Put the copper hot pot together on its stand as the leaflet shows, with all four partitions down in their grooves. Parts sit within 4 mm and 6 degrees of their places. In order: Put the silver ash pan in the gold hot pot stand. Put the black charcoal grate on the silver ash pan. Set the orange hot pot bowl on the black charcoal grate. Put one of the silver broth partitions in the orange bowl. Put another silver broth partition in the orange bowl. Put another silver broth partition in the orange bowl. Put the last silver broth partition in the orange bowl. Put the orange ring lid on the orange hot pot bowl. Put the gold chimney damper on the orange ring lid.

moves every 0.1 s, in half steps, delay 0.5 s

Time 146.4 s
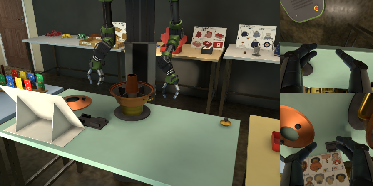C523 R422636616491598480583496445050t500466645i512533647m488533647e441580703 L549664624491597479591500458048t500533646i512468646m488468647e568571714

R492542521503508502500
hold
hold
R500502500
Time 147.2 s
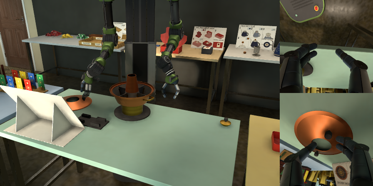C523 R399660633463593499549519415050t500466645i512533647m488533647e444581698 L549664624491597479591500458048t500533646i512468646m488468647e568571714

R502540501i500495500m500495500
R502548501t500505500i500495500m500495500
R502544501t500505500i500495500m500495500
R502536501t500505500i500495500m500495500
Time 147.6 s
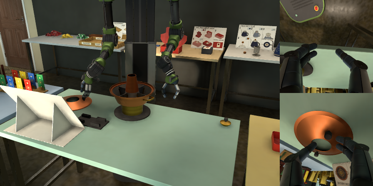C523 R399661633463593499549519415050t500466645i512533647m488533647e443581698 L549664624491597479591500458048t500533646i512468646m488468647e568571714

R500522500t500505500i500495500m500495500
Rt500505500i500495500m500495500
Rt500505500i500495500m500495500
Rt500505500i500495500m500495500
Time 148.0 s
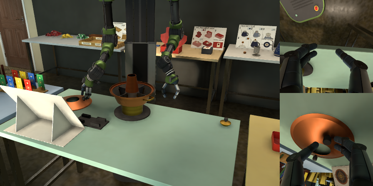C523 R400667633463593499549519415038t500472645i512527647m488527647e443581696 L549664624491597479591500458048t500533646i512468646m488468647e568571714

Rt500505500i500495500m500495500
Rt500499500i500495500m500495500
Ri500495500m500495500
Ri500495500m500494500
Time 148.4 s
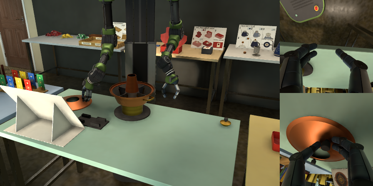C523 R400671633463593499549519415025t500479645i512521647m488521647e443581693 L549664624491597479591500458048t500533646i512468646m488468647e568571714

Ri500495500m500499500
Ri500495500
Ri500495500
Ri500495500
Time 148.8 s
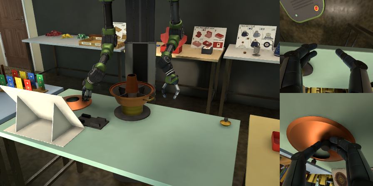C523 R400671633463593499549519415020t500480646i512517647m488516647e443581694 L549664624491597479591500458048t500533646i512468646m488468647e568571714

Rt500504499i500497499m500496499
Rt500514495i500491496m500488496
Rt500523490i500485492m500482492
Rt500525488i500483491m500480491
Ri500483492m500479491
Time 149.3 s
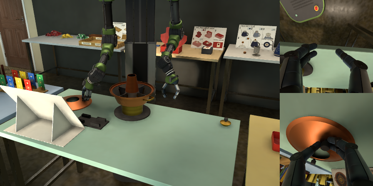C523 R400671633463593499549519415018t500478646i512510647m488515647e443581693 L549664624491597479591500458048t500533646i512468646m488468647e568571714

Rt500523490i500484492
R501498498
hold
hold
hold
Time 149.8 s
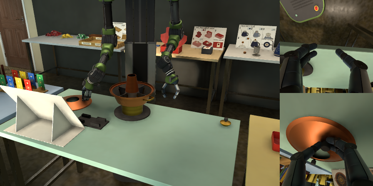C523 R400671633463593499549519415012t500482644i512508645m488513646e443581693 L549664624491597479591500458048t500533646i512468646m488468647e568571714

R500494500
R500480500
R501462498500498500500
R503444490496488499500
R508430479492474497500
R519420461486454495500
R531412451483440493500i500485493m500479489
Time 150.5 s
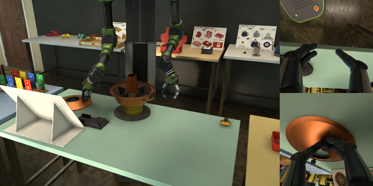C523 R400670633463593499549518415012t500482644i512508645m488513647e443581694 L549664624491597479591500458048t500533646i512468646m488468647e568571714

R543406445482430494500
R552402444482424494500
R559398447484422495500
R567394450484420498500
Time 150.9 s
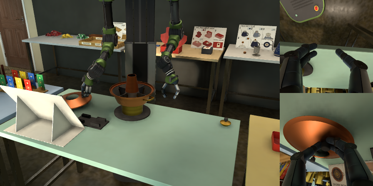C523 R400662631465593493557515419012t500481644i512508645m488512647e443581698 L549664624491597479591500458048t500533646i512468646m488468647e568571714

R572392453484422501500
R575390456485422504500
R577390460484422505500
R580390462484420508500
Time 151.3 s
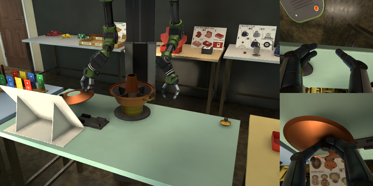C523 R408647621477593473584505446012t500481644i512508645m488512647e443578709 L549664624491597479591500458048t500533646i512468646m488468647e568571714

R582392466484422511500
R584396467486422512500
R585402469487422515500
R586410471487422518500
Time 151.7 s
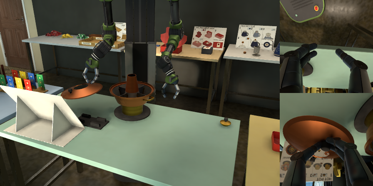C523 R421628612495591458600502493012t500481644i512508645m488512647e440574720 L549664624491597479591500458048t500533646i512468646m488468647e568571714

R588424475489422519500i500486494m500478488
R591438481491424518500
R596458488494424518500
R600476499498424516500
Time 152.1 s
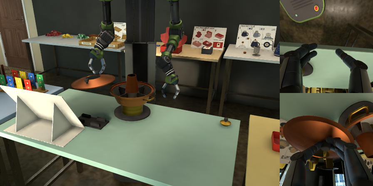C523 R434612607508588453595508531012t500481644i512508645m488512647e437573724 L549664624491597479591500458048t500533646i512468646m488468647e568571714

R600498512502424514500
R597518524504430511500
R577542524505444506500
R555564520505462504500
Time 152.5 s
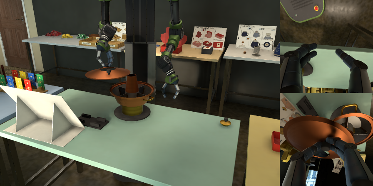C523 R451600603520587456567521572012t500481644i512508645m488512647e432573722 L549664624491597479591500458048t500533646i512468646m488468647e568571714

R529580511
R512588507501492498500
R501584506
R498572506500498497500
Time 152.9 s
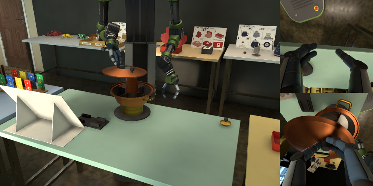C523 R466601606528590468532523592012t500481644i512508645m488512647e428574719 L549664624491597479591500458048t500533646i512468646m488468647e568571714

R498548506
hold
hold
hold
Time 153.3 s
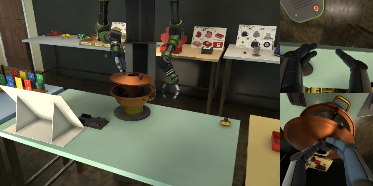C523 R470613607530591472523521595012t500481644i512508645m488512647e427574719 L549664624491597479591500458048t500533646i512468646m488468647e568571714

Ri500487495m500477487
hold
R499502502500500497500
R499508502499498494500
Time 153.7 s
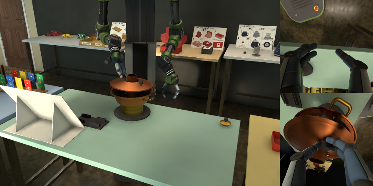C523 R470621608531591473523521595012t500481644i512508645m488512647e427573721 L549664624491597479591500458048t500533646i512468646m488468647e568571714

R498518503500496493500
R496524502502494491500
R496526502503494490500
R497526500
R500524500
R500524500500498497500
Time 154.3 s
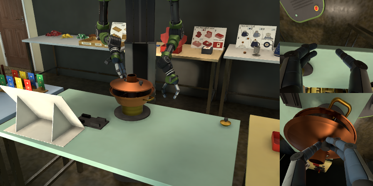C523 R470622608531591473523520595012t500481644i512508645m488512647e427573721 L549664624491597479591500458048t500533646i512468646m488468647e568571714

R500520500
R499518502
R499514502
hold
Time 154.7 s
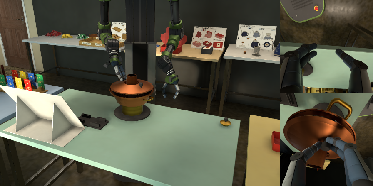C523 R469627608537590476521518596012t500481644i512508645m488512647e431573722 L549664624491597479591500458048t500533646i512468646m488468647e568571714

hold
R502498501t500523490i500488496
hold
hold
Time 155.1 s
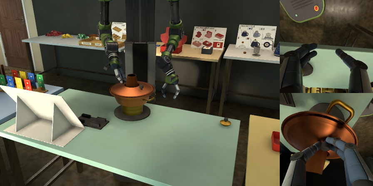C523 R469630608537590476520517596012t500481644i512508645m488512647e431574721 L549664624491597479591500458048t500533646i512468646m488468647e568571714

R500500500500500500500t500517493i500491497m500482491 L487500468488476516500
R500496500t500506498i500497499m500494497 L477502433475452534500
R500486500t500499500i500501500m500501500 L472500400464428548500
R500472500t500498500i500502500m500502500 L480496386460416555500
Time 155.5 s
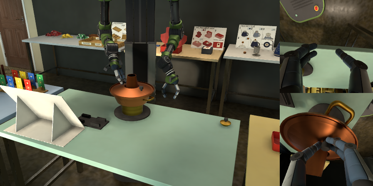C523 R469631608537590476520517596012t500481644i512508645m488512647e431574721 L549664624491597479591500458048t500533646i512468646m488468647e568571714

R496458502t500497500i500504500m500503500 L491488377457410558500
R488454506502504501500t500496500i500505500m500503500 L507482376457406558500
R459466522506510505500t500489500i500517500m500514499 L524476376456404557500
R427488538511520508500t500491500i500516500m500512499 L539474380457402555500
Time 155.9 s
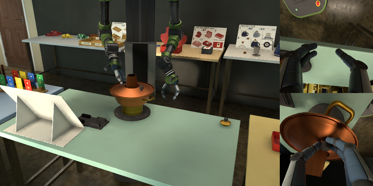C523 R469631608537590477520517597013t500481645i512508645m488513647e431574721 L546664618484594470596507472048t500533646i512468646m488468647e564573712

R397514556518526513500t500496500i500513501m500509499 L555472389457402555500
R385528564520530517500t500502501i500505501m500503500 L567470396460402555500
R392532565520528517500 L581472408460402555500
R411528556518524516500t500502500 L590472415461400553500
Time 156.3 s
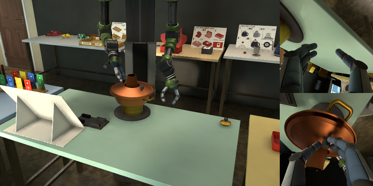C523 R469626608537590476520517596020t500477645i512512645m488516647e431573722 L545662600479579443594533511048t500533646i512468646m488468647e559576706

R443518537513516510500 L598476428462400551500
R470508520 L604478437464398553500
R490502507503504502500 L607484450464398553500
L609488461464398553500
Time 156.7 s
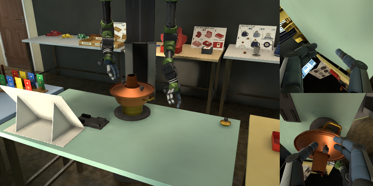C523 R455626615529594480531511594040t500470645i512527646m488527646e437570729 L553658580496558418562565543048t500533646i512468646m488468647e554579696

L607494472464398553500
L606496481465398554500
L602500490465398554500
L597504497467398555500
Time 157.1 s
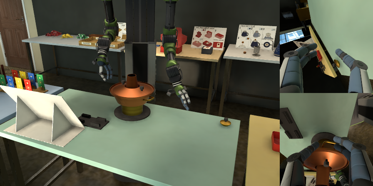C523 R443630623521597485541506591038t500472645i512527647m488527647e444568733 L569653567530542415511587547048t500533646i512468646m488468647e551581686

L588510503468398553500
L581512505467400555500
L571512505467400555500
L562512506467400555500
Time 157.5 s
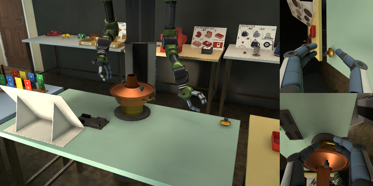C523 R443630623520597485541506591038t500472645i512527647m488527647e444568733 L590652561566542437458589515048t500533646i512468646m488468647e551582672

R500500503 L555512503467400558500
L548510498467400558500
L542508494466402559500
L537504487466402559500
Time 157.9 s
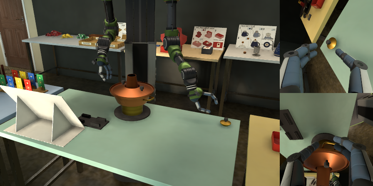C523 R443630623520597485541506591038t500472645i512527647m488527647e444568733 L605654562578556471437571468048t500533646i512468646m488468647e554581662

L531498481466402562500
L529492474466404562500
L529486464464404563500
L529486461466410559500
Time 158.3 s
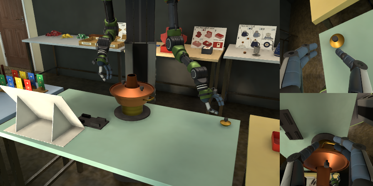C523 R443630623520597485541506591038t500472645i512527647m488527647e444568733 L613656563567574497447545428048t500533646i512468646m488468647e558580655

L523498465473428547500
L517514477482454531500
L507518490490476517500
L502510497
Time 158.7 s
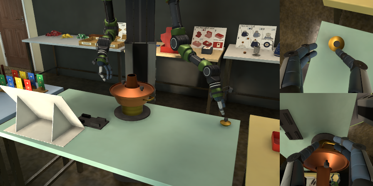C523 R443630623520597485541505591038t500472645i512527647m488527647e444568733 L618657560530595510492513401048t500533646i512468646m488468647e567576644

hold
hold
hold
hold
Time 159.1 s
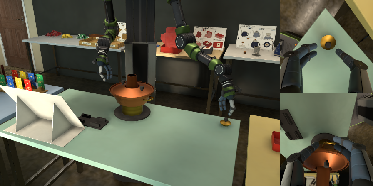C523 R443630623520597485541506591038t500472645i512527647m488527647e444568733 L622658554502600501528501404048t500533646i512468646m488468647e573572639

hold
R498500503
L496498502
R496500505
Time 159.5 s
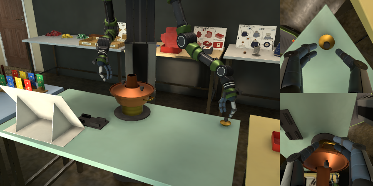C523 R443630623520597485541506591038t500472645i512527647m488527647e444568733 L622659554500600500531500405048t500533646i512468646m488468647e573572639

hold
L499498502
R499500502
hold
L500504503t500494500i500504501m500505500
L502516501498498499500
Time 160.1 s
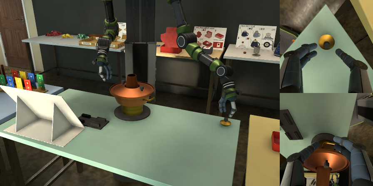C523 R443630623520597485541506591038t500472645i512527647m488527647e444568733 L622659554500600500531500405048t500533646i512468646m488468647e573572639

L502530501498496499500t500494499i500505500m500505499
L502540501t500494500i500506500m500506500
L500544503t500494500i500506500m500505500
L499540502t500495500i500505500m500505500
L499528502t500494500i500506500m500505500
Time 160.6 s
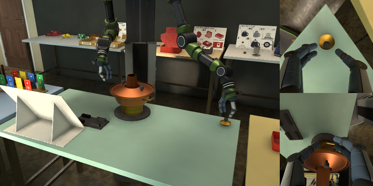C523 R443630623520597485541506591038t500472645i512527647m488527647e444568733 L622659554500600500531500405044t500531646i512469647m488470647e573572639

Lt500494500i500506500m500505500
Lt500494500i500506500m500505500
Lt500494500i500506500m500505500
Lt500494500i500506500m500505500
